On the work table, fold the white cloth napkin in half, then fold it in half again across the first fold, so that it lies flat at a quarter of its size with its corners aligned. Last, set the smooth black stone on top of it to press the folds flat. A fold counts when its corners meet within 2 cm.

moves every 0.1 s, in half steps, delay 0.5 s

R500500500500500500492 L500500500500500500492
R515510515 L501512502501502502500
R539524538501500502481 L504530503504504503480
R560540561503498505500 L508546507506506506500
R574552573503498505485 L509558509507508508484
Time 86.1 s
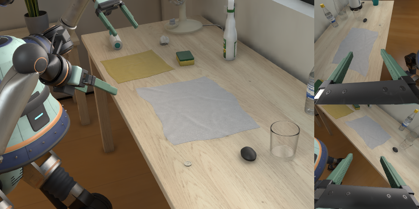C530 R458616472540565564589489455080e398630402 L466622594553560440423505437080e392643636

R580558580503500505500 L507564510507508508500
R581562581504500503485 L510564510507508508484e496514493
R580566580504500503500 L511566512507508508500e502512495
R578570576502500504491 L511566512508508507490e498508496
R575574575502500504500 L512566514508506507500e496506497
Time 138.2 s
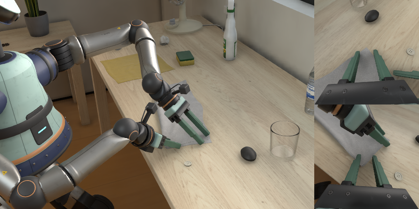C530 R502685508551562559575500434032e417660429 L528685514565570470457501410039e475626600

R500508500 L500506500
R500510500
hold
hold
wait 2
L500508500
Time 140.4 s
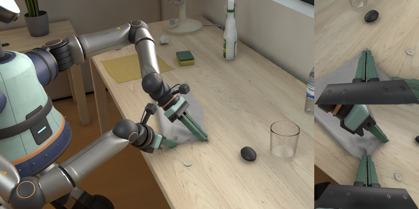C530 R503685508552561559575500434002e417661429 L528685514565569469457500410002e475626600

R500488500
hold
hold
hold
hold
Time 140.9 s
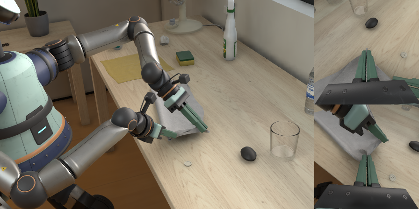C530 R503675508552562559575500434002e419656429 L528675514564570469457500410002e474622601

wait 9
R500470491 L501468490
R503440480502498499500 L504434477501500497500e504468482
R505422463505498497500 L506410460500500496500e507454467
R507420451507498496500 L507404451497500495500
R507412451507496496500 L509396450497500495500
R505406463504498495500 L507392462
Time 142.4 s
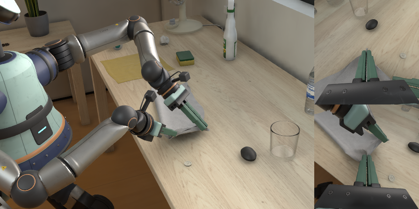C530 R503673508552562559575500434002e419655428 L528673513564570469457500410002e474622601

R500402488 L502390487501500497500
R499408514502500499500 L499400514e483460507
R492458552500498500500 L496456550499500498500
R489516581500496500500 L492516582500498500500
R488550595500492500500 L492554598500494504500
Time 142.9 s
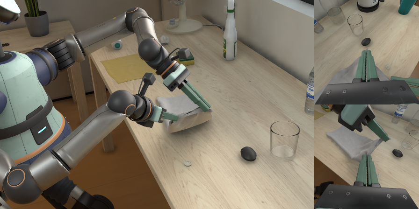C530 R504650497553557563577500436002e419645423 L530647502566568468457500410002e476610591

R486558599498486501500 L491564601503490510500
R484558600498480501500 L490566599507488512500
R484556600499478503500 L490566599507486512500
R484556588501484502500 L490564590503490510500
R488556577500490500500 L490564578502492508500
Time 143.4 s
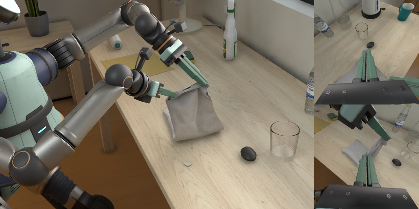C530 R503643511551557565579500438002e424640430 L528639517567568469458500409002e470610603

R490550560 L492558561
R491538541500498500500 L496546543
R494524522500498500500 L496526523
R498510508 L499510507
hold
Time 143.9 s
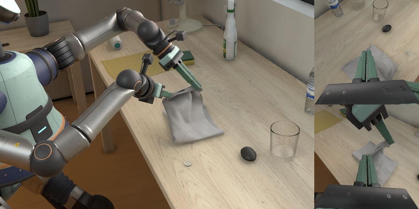C530 R499658536540557571587500450002e428646445 L525656541562575478467500406002e461621619

R498502501
R500498500 L502496499
R508478493502506499500 L510476493
R517452486505512497500 L518452483e515472482
R522434474505514497500 L524436473501502497500
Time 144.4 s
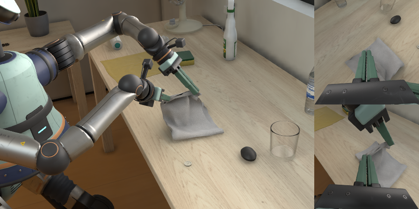C530 R499663541540558571587500451002e429648448 L524662547562575479468500405002e457624623

R527426465505516497500 L527426462500504496500
R525430450504516498500 L526430447496506493500
R522440436500514500500 L521438434495510491500
R517456422498508501500 L516456421496512489500
R515472414496506502500 L514472413495512487500
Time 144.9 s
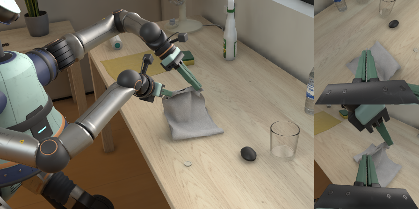C530 R502654538546555570584500445002e429644447 L527653543562575478467500406002e460620620

R514494408497504504500 L511492407495510491500
R510508415 L510508415497506495500
R508526443 L508526443e519492460
R503534480 L502536478
R499528507 L499528507498498501500
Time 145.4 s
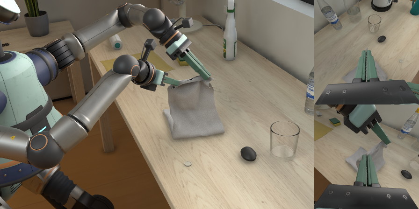C530 R507640521553555565577500437002e428637438 L532639525566569470459500409002e468612607

R496518523499498498500 L497520524502496504500
R492514552503496496500 L493514554505492509500
R488516579505496497500 L491516580505488513500
R488520591504496498500 L490522590504486511500
R487528589503498496500e512522548 L489528588505488509500
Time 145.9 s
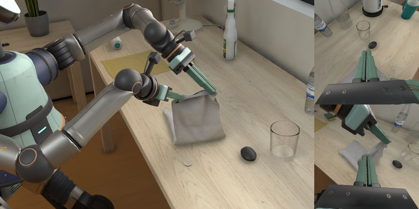C530 R509645509553556564577500436002e425641432 L534644513567567468457500410002e472611599

R487536585504498498500 L490538585504492507500
R488544579 L491548580
R490552574 L493556575501498502500
R489558572 L493560570
R489564568 L493564567
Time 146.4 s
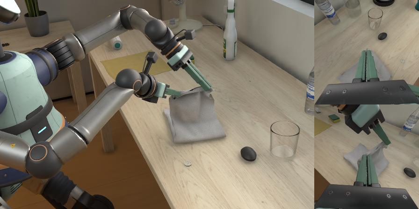C530 R506651528552553567579500439002e428644441 L532650533563574477466500406002e466616611

R490566560499500498500 L492568561
R492564548 L493566549
R493560538 L496560539500500500500
R494552531 L496552530
R495540521 L498540522
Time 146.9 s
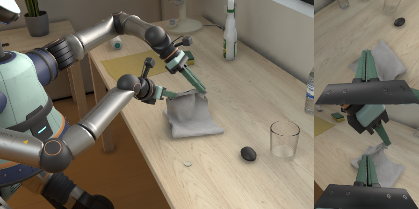C530 R504665549552552568579501439002e429651454 L529665553562576479468500405002e455626626

R499524510 L500522512
hold
R499500498 L500500500
hold
R501494497 L501496497
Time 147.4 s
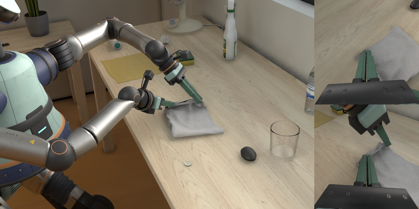C530 R502680559552552568579500439002e428657463 L528680563562576479467500405002e447631631

R504468486 L502468487
R508438473 L504438475
R509416459 L506414460
R512404448501500502500 L507404451e540466469
R511402441 L508400439e549454460
R511406432 L508402432499500498500e549450453
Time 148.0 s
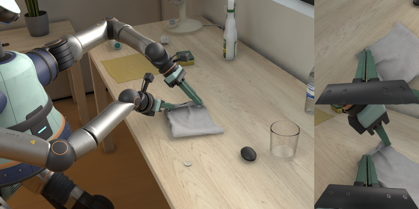C530 R502680559552552568579500439002e428657462 L528680563562576479468500405002e447631631

R512418423500502500500 L509416425498504496500e546452447
R512426414498502501500 L510424415496508493500
R514442404496504505500 L513440402494512489500
R516460396494504506500 L512458393494514485500
R518484390496504505500 L513484390495512487500
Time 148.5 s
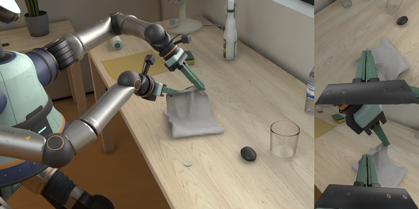C530 R505656546552552568579500439002e430645452 L529656550562576479467500405002e458621622

R516508396 L512506396495508491500
R512532421 L509530420e528490444
R506546453 L505544454499502498500
R498534505 L498534505500500500500
R495518549 L495520549499498503500
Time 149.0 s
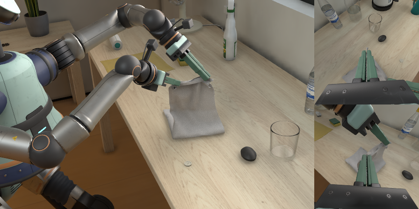C530 R508640521553555565578500437002e428638438 L532640524566569470459500409002e469612605

R489516581501498497500 L491518580502494508500
R487526589504496495500 L490528590505488513500
R488540586504496495500 L491542587507486512500
R489548584504496495500 L491552584507488512500
R488558579504498498500 L490562578503492510500
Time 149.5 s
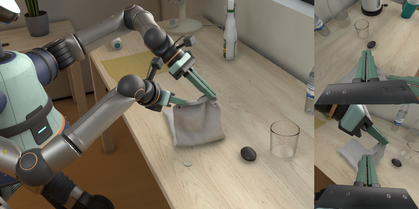C530 R510648509552556565577501436002e425643434 L534647513567567468457500410002e472613602

R488566570 L491568571
R490564558 L493566558501498502500
R494560547 L494564547
R496552534 L493554533
R497540524 L496540523
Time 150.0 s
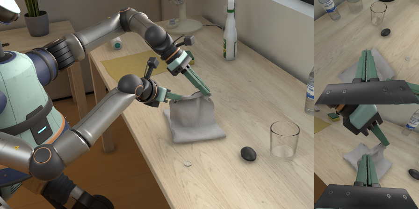C530 R507658532552552568579500439002e428649445 L531657536562575477466500406002e464620616

R498524513 L498524513
hold
hold
hold
R499504510 L500504509
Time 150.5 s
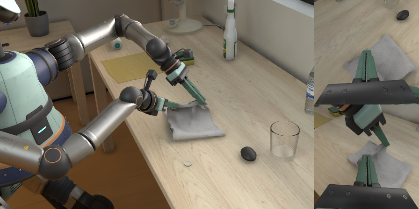C530 R505673545552552568579501439002e427656453 L529674549562576479467500405002e456627624

R497510520499500498500 L499510519
R496514523 L496516523
R497514520 L497516520
R498516517 L497516515
R498514513 L498514513
R499508507 L499508507
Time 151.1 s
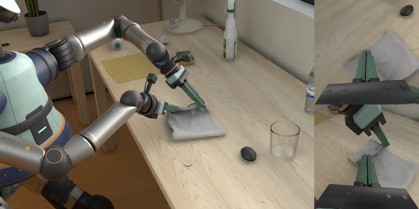C530 R505676548552552568579501439002e427657455 L529677552562576479467500405002e455628626

hold
R500500500
hold
hold
hold
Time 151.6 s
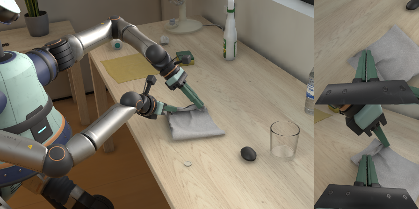C530 R504680552552552568579500439002e427658458 L528681556562576479467500405002e452630628

hold
hold
R500500500502500499516
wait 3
R500496500
R500476504
R502458504498500501507
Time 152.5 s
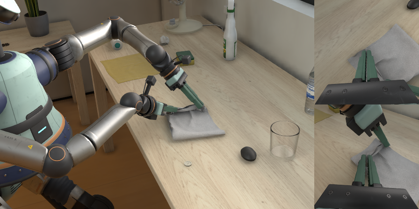C530 R504680552553551568579500439015e427659458 L528681556562576479467500405002e452630628

R519464481496504502500
R542484452494510506512
R558506443492514507500
R559520454492516507503
R548532467494514506500
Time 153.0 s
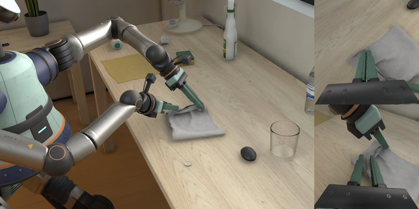C530 R504675553553551568579500439021e428656458 L528681556562576479467500405002e452630628

R531534478496508505500
R517534489496504502500
R509530495
R504518498500502500500
hold
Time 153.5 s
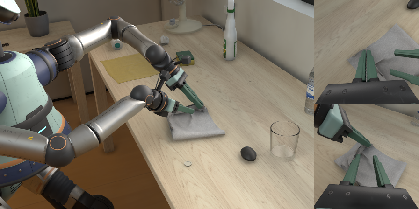C530 R517677541557558558572500430036e429651460 L528681556562576479467500405002e452630628

hold
hold
hold
R500504500
R500506500
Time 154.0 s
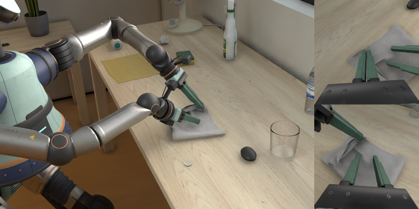C530 R520683540557560556570500428036e429652463 L528681556562576479467500405002e452630628

R500506500
R498506501
R498506501
R500504500
hold
R500502500
hold
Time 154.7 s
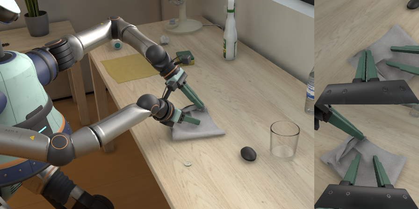C530 R520684539557560556570500428036e429653463 L528681556562576479467500405002e452630628

hold
L502498508
R500504500 L503496519
R500506500 L506498524499500498500
L506502524
L504506520
R500508500 L504506516
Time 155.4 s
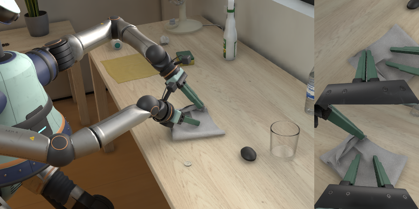C530 R520685540558559556570500428036e429653463 L528681557562576479467500405002e451630628

hold
L500502504
hold
hold
hold
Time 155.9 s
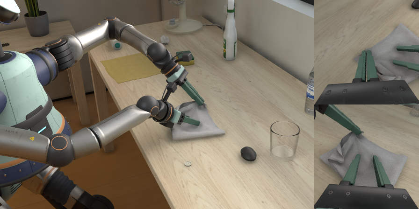C530 R520685540558559557570500428036e429654463 L530681562562575478467500406002e448631631

L501500502500498500520
hold
hold
hold
L502500499
L505486509
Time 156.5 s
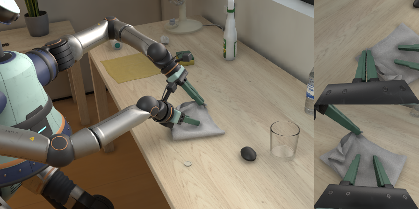C530 R520685540558559557570500429036e429654463 L530681563562575479468500405007e447631631

L507470517
L499460507
L492458486500500500487
L483470468
L478486460500500500483
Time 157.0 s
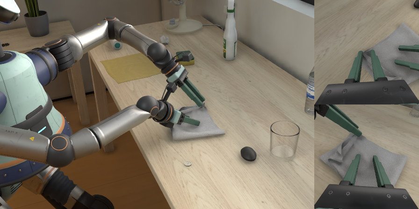C530 R520685540558559557570500429036e429654463 L530680564562575479468500405022e447631631

L480496463
L485500472
L491500484
hold
hold
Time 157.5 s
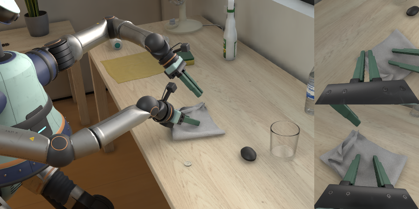C530 R520685540558559557570500428036e429654463 L527671559562575479468500405000e448630630

R498486492
R494466481
R489462463 L500500500
R483480448 L496500497
R486502449 L484502484501492502500
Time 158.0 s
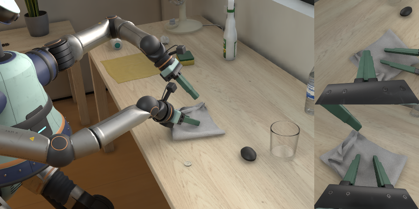C530 R520685540558559557570500428036e429654463 L525671556563575479468500405000e450629629

R486518462 L469506472501484502500
R492526477 L456510460500478500500e536478469
R497528490 L448518455500474500500
R498524496 L452524458501474502500
R499518498 L460536465501478502500
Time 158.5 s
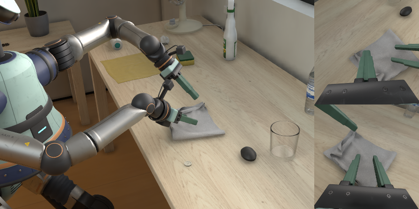C530 R516679530558560556570500428036e428653451 L523671554563575480470500404000e451629628

L470536475500484500500
L482536485501490502500
L491532491
L496526497498498501500
L497516499
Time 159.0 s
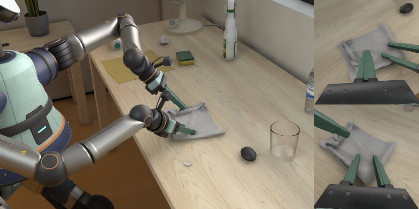C530 R515685526558559556570500428036e426657448 L512677544565575495491500400000e463625617

L500506500500500500500
hold
hold
L497504515
L494506531
